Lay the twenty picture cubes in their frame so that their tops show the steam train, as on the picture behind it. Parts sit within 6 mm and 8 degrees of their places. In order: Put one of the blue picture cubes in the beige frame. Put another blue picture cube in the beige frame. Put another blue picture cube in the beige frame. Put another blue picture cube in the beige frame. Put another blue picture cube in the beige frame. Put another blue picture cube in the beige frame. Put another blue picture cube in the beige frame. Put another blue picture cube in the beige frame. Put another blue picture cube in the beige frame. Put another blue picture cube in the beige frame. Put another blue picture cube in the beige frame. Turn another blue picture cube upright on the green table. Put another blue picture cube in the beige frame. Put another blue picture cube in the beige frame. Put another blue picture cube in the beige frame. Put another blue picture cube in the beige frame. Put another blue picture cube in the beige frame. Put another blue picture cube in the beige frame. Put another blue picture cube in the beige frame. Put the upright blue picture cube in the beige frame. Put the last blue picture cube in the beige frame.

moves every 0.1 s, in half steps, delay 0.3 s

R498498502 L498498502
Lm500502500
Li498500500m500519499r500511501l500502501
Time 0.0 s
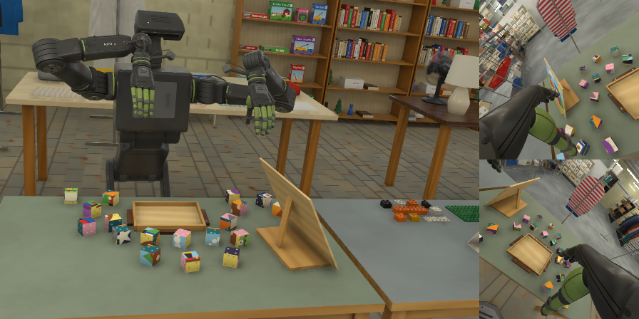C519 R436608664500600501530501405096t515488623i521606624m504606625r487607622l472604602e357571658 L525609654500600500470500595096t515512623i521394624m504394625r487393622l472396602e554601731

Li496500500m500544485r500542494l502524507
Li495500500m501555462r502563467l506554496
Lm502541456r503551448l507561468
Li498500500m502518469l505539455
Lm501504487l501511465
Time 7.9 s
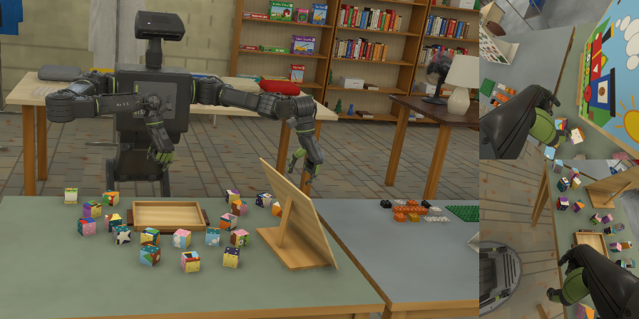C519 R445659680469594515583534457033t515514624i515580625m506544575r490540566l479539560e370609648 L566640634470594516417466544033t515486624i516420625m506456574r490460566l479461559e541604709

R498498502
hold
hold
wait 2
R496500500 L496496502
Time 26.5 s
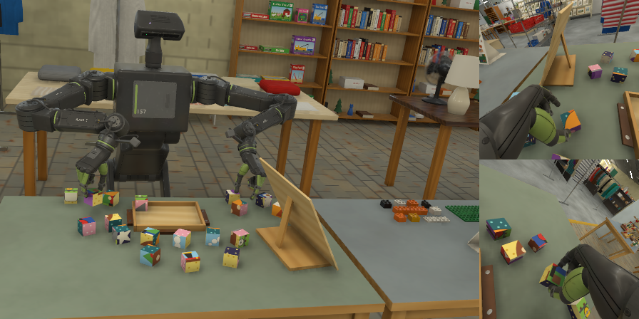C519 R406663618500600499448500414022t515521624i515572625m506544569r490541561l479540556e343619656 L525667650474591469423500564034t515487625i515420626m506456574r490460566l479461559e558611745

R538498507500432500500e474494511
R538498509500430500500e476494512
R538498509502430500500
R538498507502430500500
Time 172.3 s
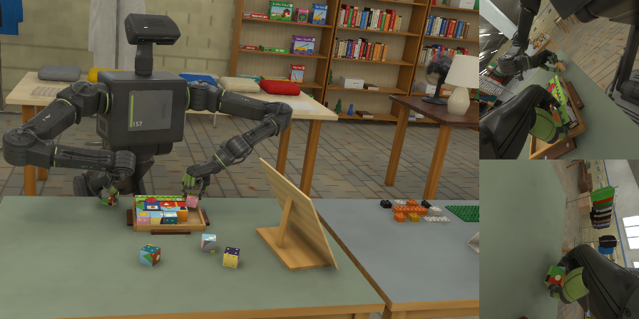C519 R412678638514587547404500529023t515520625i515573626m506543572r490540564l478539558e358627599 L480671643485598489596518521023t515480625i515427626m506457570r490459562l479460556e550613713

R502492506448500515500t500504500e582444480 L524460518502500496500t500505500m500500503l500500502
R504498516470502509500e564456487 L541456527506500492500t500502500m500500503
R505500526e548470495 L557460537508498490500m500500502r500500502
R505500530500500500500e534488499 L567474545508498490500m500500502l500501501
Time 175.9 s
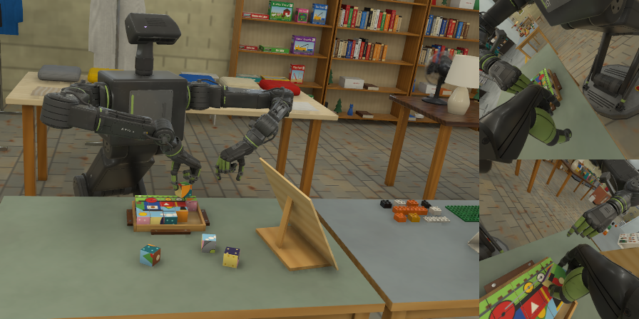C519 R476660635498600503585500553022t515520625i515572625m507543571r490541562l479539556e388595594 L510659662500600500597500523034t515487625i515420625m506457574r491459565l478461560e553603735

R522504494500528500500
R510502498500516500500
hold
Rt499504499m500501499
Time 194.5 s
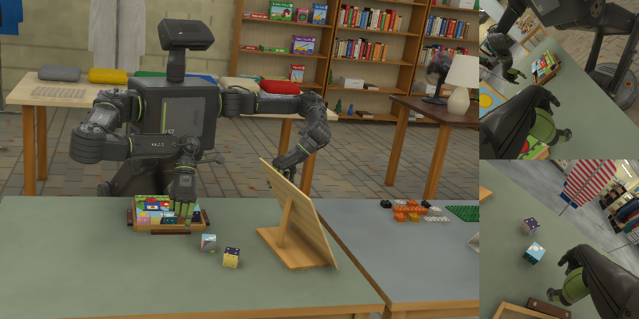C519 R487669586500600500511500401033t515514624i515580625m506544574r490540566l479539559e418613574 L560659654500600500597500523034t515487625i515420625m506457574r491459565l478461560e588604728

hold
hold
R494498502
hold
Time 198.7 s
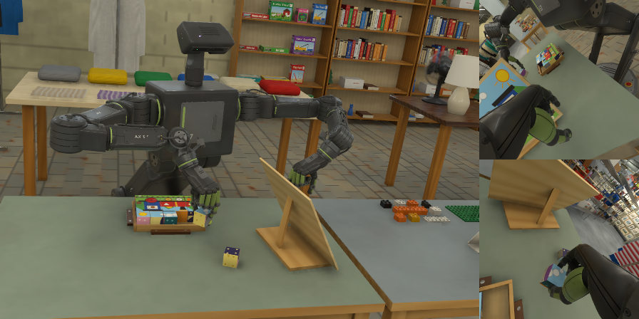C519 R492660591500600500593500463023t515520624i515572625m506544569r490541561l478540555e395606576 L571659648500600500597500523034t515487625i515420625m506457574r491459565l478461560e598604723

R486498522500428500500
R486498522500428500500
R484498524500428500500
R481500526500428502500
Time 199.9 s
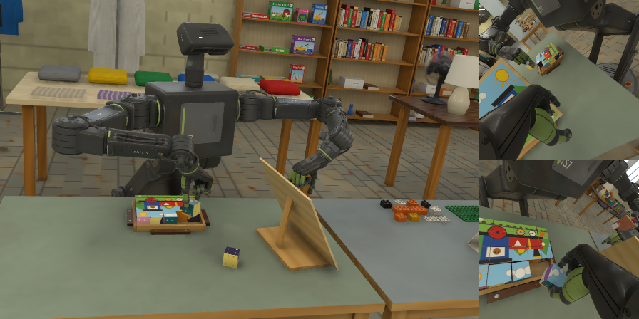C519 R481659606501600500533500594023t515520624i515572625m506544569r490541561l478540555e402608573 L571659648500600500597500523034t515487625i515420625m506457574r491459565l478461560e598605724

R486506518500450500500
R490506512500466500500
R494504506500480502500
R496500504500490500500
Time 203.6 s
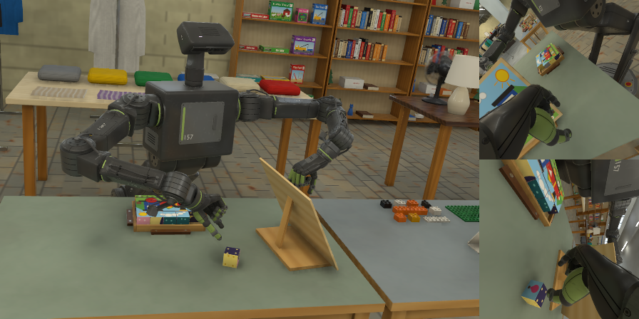C519 R507666570568573494510499600034t515513624i515580626m506543574r490540566l479539560e406623574 L571659648500600500597500523034t515487625i515420625m506457574r491459565l478461560e598604724

R504502496
hold
R498498502498500500500
hold
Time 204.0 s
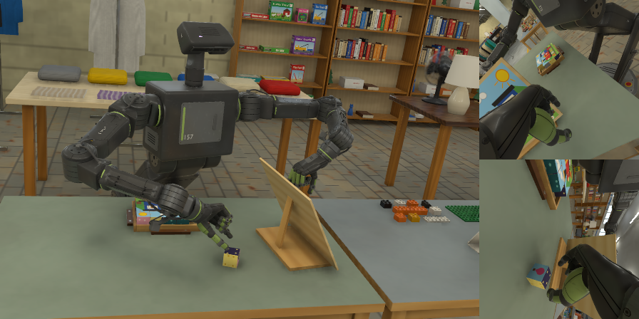C519 R511668566573567490515499599034t515513624i515580626m506543574r490540566l479539560e406626575 L571659648500600500597500523034t515487625i515420625m506457574r491459565l478461560e598604724

hold
hold
R500514500500502500500
R500532500500504500500t500505500i500495500
R500542502
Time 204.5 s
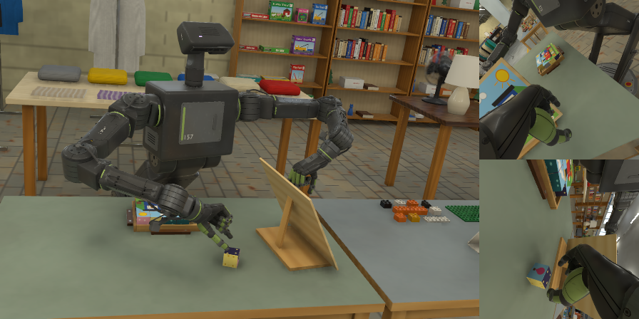C519 R511668566573567489515500599034t515513624i515580626m506543574r490540566l479539560e406626575 L571659648500600500597500523034t515487625i515420625m506457574r491459565l478461560e598604724

R498540502500502500500t500505500i500495500
R498530502t500504500i500494500
R498518502t500504500i500494500
Rt500504500i500494500
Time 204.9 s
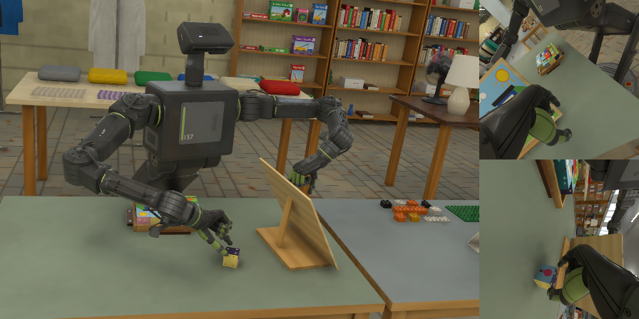C519 R511675566573567488517500599028t515517624i515576626m506543574r490540566l479539560e407630576 L571659648500600500597500523034t515487625i515420625m506457574r491459565l478461560e598604724

Rt500501500i500498500
R500498500t501503499i501496499m500500499r500500499l500500499
R500498500500500502500t501505499i501494499m500500497r500500498l500500498e504492496
R504492500502500512500r500500497l500500497e518480488
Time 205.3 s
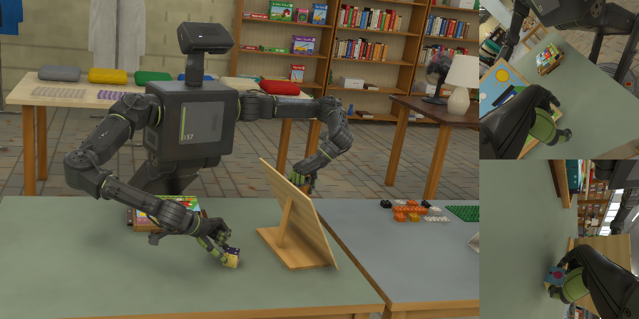C519 R511679566573567487517500599023t515519625i515572626m506543574r490540566l479539560e407631576 L571659648500600500597500523034t515487625i515420625m506457574r491459565l478461560e598604724

R510484498505502528500t500504500i500495499
R518476498509502546500
R524474498511500558500
R528476497511500566500
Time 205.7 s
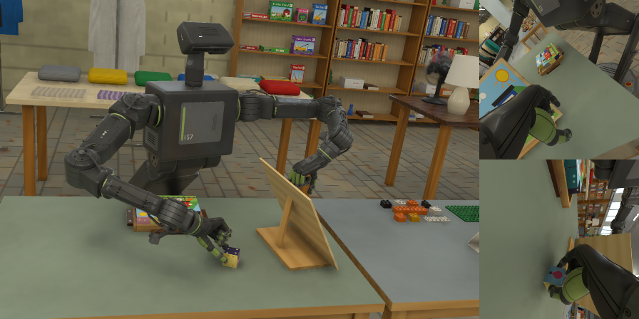C519 R512678566568572488517500599023t515520624i515571626m506543571r490540563l478539557e411627574 L571659648500600500597500523034t515487625i515420625m506457574r491459565l478461560e598605724

R528480495511500570500
R526488497511502564500
R524496498509502550500
R528500497503500528500m500500499l501501499
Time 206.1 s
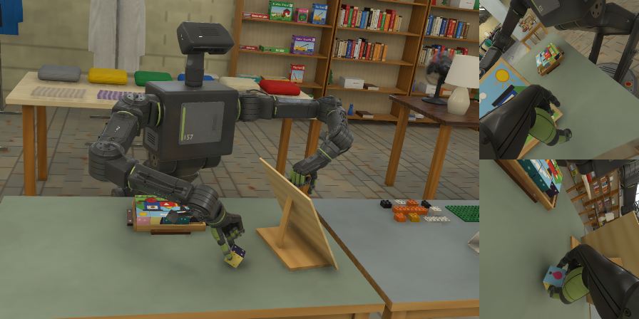C519 R516675565530595495517500599023t515519625i515570625m506543571r490540563l478539557e437618571 L571659648500600500597500523034t515487625i515420625m506457574r491459565l478461560e598605724

R534502495
R532508495498500496500
R526510497498500488500
R514506498496500484500e492500496
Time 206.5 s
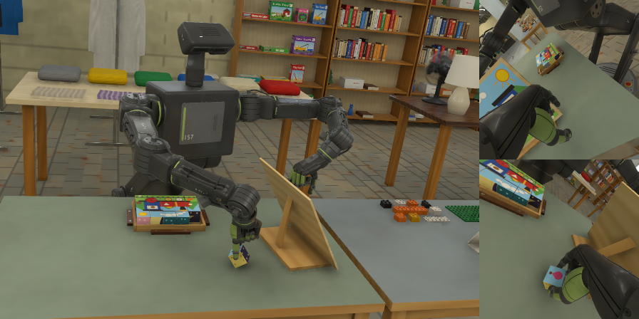C519 R521674564500600500517500598023t515519625i515570625m506543571r490540563l479540556e459616577 L571659648500600500597500523034t515487625i515420625m506457574r491459565l478461560e598605724

R504498498496500482500
R498490500
R498480502500500494500
R498464502
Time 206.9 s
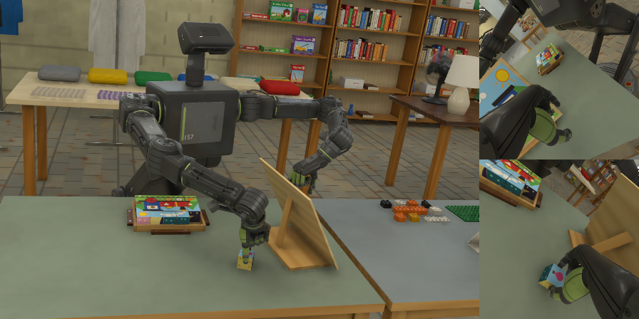C519 R527676563508600498517500598023t515519625i515570625m506543570r490540563l479540556e459616577 L571659648500600500597500523034t515487625i515420625m506457574r491459565l478461560e598604724

R496452502500502500500
R488446514500508502500
R477446528500518502500e444470477
R465456543502530502500e417474474
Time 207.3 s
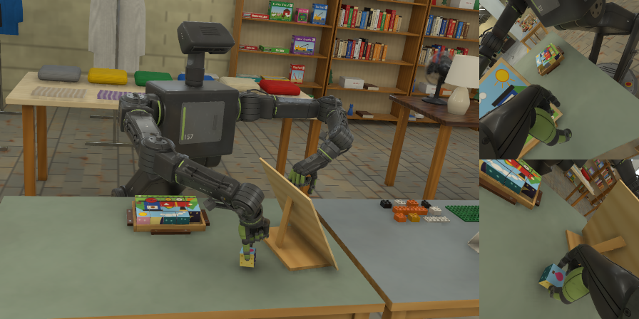C519 R527671563512599498517500598023t515519625i515570625m506543570r490540563l479540556e456613575 L571659648500600500597500523034t515487625i515420625m506457574r491459565l478461560e598604724

R453468559502542504500e398476478 Le498498498
R445480571504550506500
R436492583506556506500
R436496587506558506500
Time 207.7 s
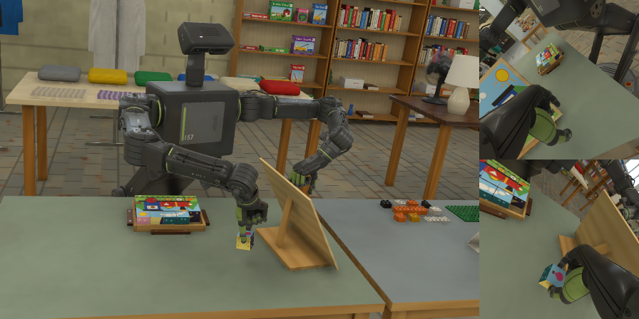C519 R521661570509600496534500594023t515519625i515570625m506543570r490540563l479540556e438607570 L571659648500600500597500523034t515487625i515420625m506457574r491459565l478461560e598604724

R434500587506560506500e400470510
R434500587508560504500
R434500587510558504500
R438504581510554504500
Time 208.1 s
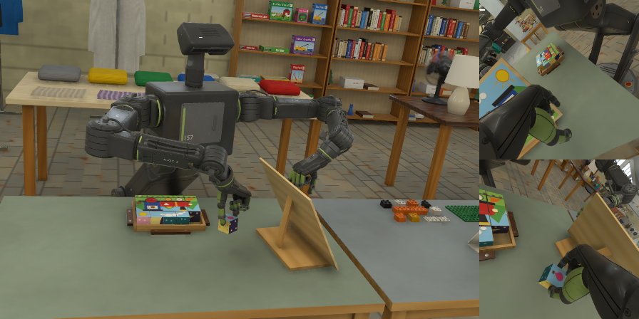C519 R508659588502600497569501572023t515519625i515570625m506543570r490540563l479540556e415603570 L571659648500600500597500523034t515487625i515420625m506457574r491459565l478461560e598604724

R445506571508548502500
R459506553508536500500
R473504537506526500500e478496508
R486504520504514502500e492494502
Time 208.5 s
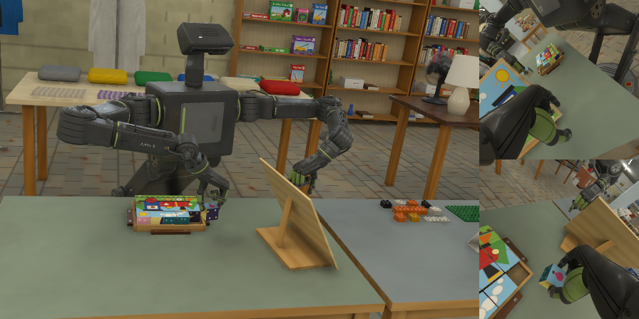C519 R494660605499600502593500537023t515519625i515570625m506543570r490540563l479540556e400599575 L571659648500600500597500523034t515487625i515420625m506457574r491459565l478461560e598604724

R494502508e498500500
hold
hold
hold
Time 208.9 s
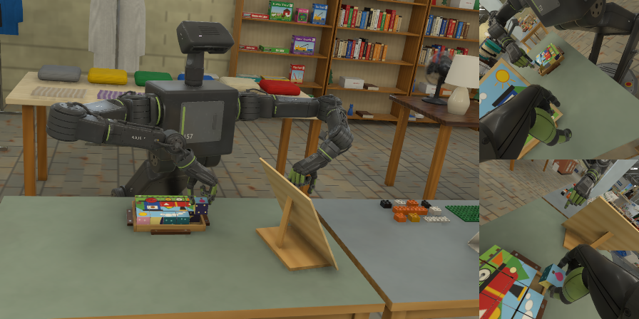C519 R489662612499600506598500522023t515519625i515570625m506543570r490540563l479540556e397599576 L571659648500600500597500523034t515487625i515420625m506457574r491459565l478461560e598604723

R498498500
R498498500498502500500
hold
R498498502500500500500
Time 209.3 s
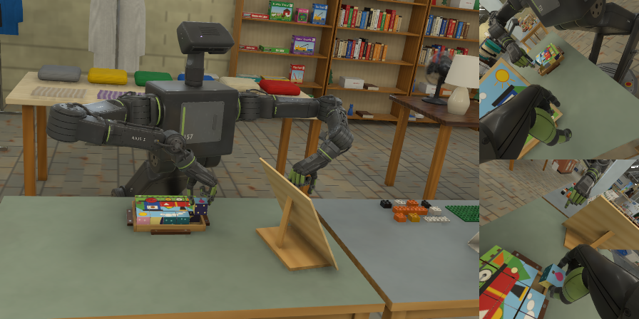C519 R489662612499600506598500522023t515519625i515570625m506543570r490540563l479540556e397599576 L571659648500600500597500523034t515487625i515420625m506457574r491459565l478461560e598604723

hold
hold
R502502498512500518500
R506506496521498536500t501506499m500500499r500501499
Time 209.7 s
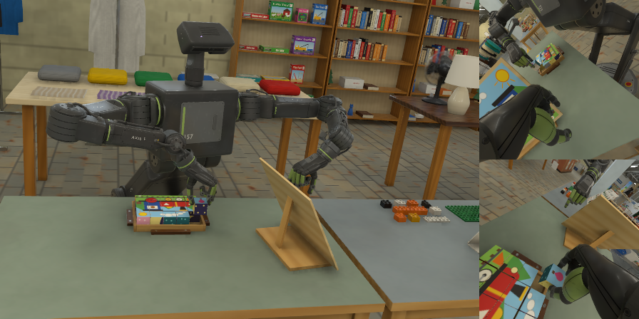C519 R489662612499600505598500522023t515519625i515570625m506543570r490540563l479540556e397599576 L571659648500600500597500523034t515487625i515420625m506457574r491459565l478461560e598604723

R506516498517498530500
R502526502510498516500
R490524508m500500499r499500499l500500499
R486516512
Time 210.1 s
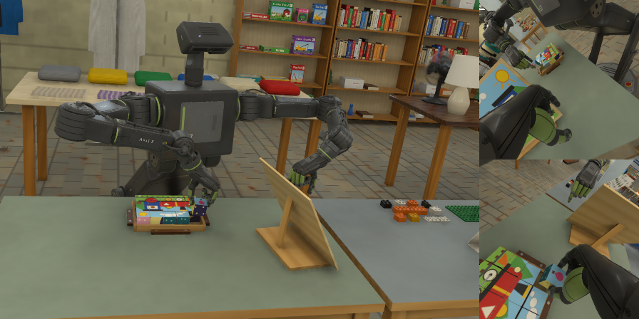C519 R489663612483597514596514523023t515519625i515570625m506543570r490541562l479540556e403597574 L571659648500600500597500523034t515487625i515420625m506457574r491459565l478461560e598604723

R488518510494500498500
R494522506490500498500
R496518506488498498500
R498510506486496496500t500504500i501496500e510494498
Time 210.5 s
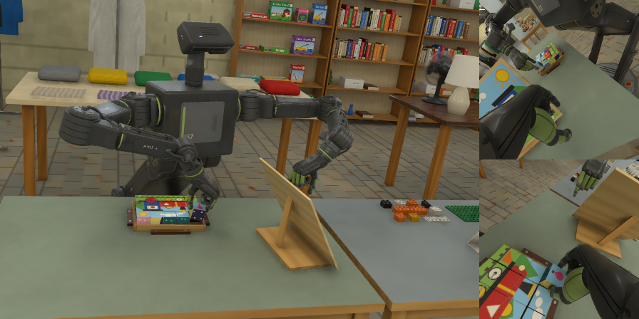C519 R488669614479596516596517524023t515520624i515571625m506543569r490541561l479540555e406600572 L570659648500600500597500523034t515487625i515420625m506457574r491459565l478461560e598604724

Rt500501500i500499500
R498496502496500498500t500499500i500501500
R498488502t500497500i500503500
R496478498t500495500i500505500
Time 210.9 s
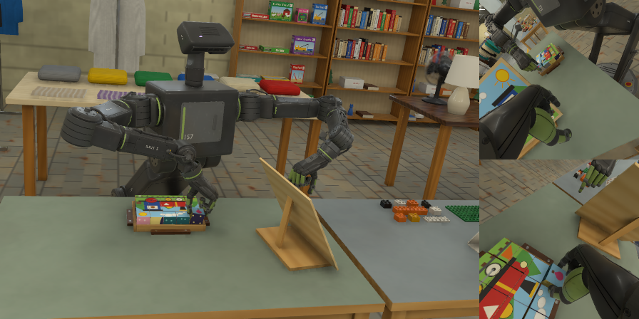C519 R488672614480598507595518524023t515519625i515571626m506543569r490541561l479540555e408599572 L571659648500600500597500523034t515487625i515420625m506457574r491459565l478461560e598604723

R490466486500500498500t500494500i500508500m500500503r500500502l500500502
R481458470498500496500t500496500m500500504r500499503
R467456447496500492500m500500504
R457460429496500488500i500501500m500500503r500500502l500500502
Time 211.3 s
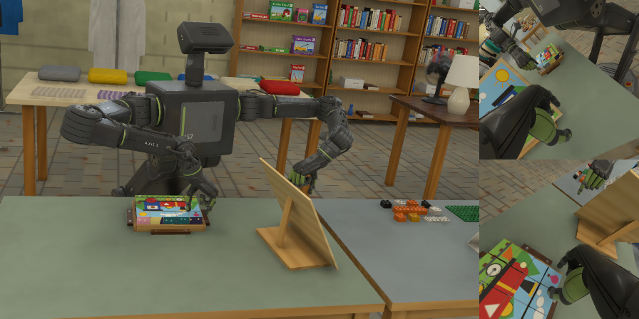C519 R487667613481598507596517524030t515515625i515577626m506543569r490541561l479540555e405597573 L571659648500600500597500523034t515487625i515420625m506457574r491459565l478461560e598604723

R450474413496502486500r500500502
R446490407496502486500
R448498411494500486500t500501500
R454500421494500488500r500500501l501499501
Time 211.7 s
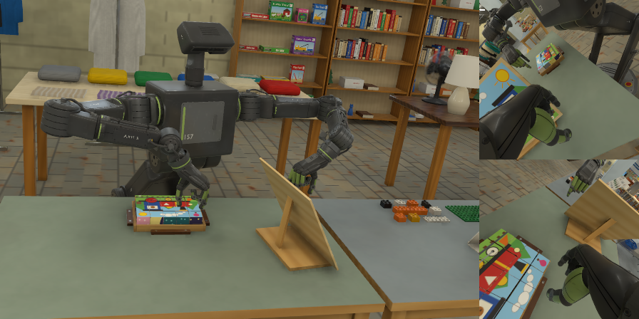C519 R479660598490599504597509522034t515513625i515580626m506543574r490540565l478540558e387599581 L571659648500600500597500523034t515487625i515420625m506457574r491459565l478461560e598604723

R465500441496500492500
R479498462496498496500
R490498482498498498500
R496498494
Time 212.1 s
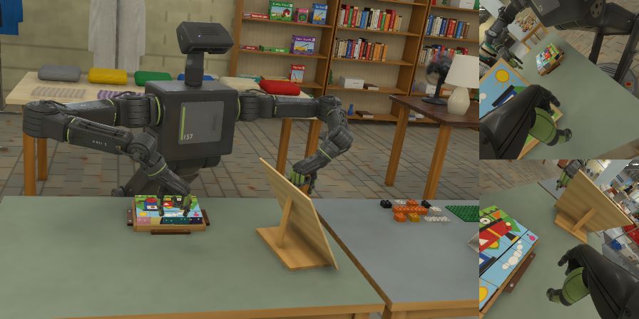C519 R470660581499600501598501522034t515513625i515580626m506543574r490540566l479539559e375603590 L570659648500600500597500523034t515487625i515420625m506457574r491459565l478461560e598604723

hold
hold
hold
hold
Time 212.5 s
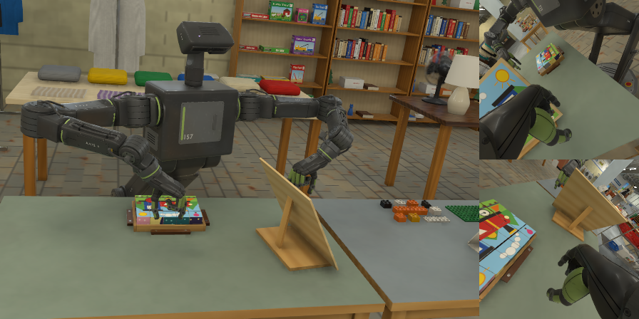C519 R469660578500600500597500523034t515513625i515580626m506543574r490540566l479539559e374603590 L571659648500600500597500523034t515487625i515420625m506457574r491459565l478461560e598604723

hold
R500500502
hold
hold
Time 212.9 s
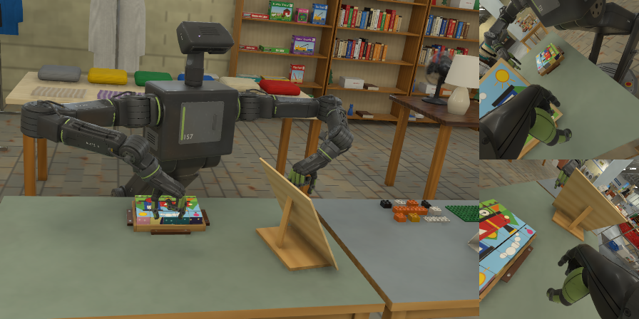C519 R469660578500600500597500523034t515513625i515580626m506543574r490540566l479539559e374603590 L570659648500600500597500523034t515487625i515420625m506457574r491459565l478461560e598604723

R500498500
hold
hold
hold
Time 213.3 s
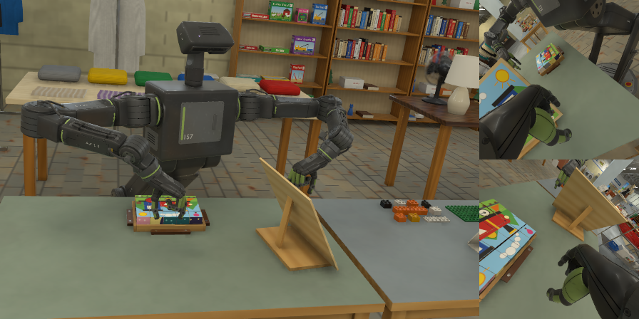C519 R469660578500600500597500523033t515513625i515580626m506543574r490540566l479539559e374603590 L570659648500600500597500523034t515487625i515420625m506457574r491459565l478461560e598604723

done
